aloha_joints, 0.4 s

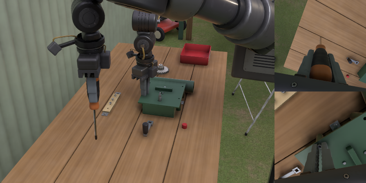R joints 96 0 -126 99 -54 0 23, 456 -44 65, 0 0 -100, -28 -96 0, 8. L joints 131 53 -127 117 -76 19 -14, 451 390 293, 0 0 -100, 30 -95 0, 29. Torso joints 802. Base. Camera 98 1060 721, 29 -82 -49, -94 -33 -1
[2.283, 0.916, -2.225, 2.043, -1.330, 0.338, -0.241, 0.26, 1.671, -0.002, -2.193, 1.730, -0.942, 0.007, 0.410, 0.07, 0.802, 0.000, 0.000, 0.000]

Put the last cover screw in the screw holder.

[2.278, 0.918, -2.226, 2.047, -1.326, 0.331, -0.238, 0.00, 1.697, -0.019, -2.247, 1.740, -0.883, 0.018, -0.484, 0.00, 0.805, 0.000, 0.000, 0.000]
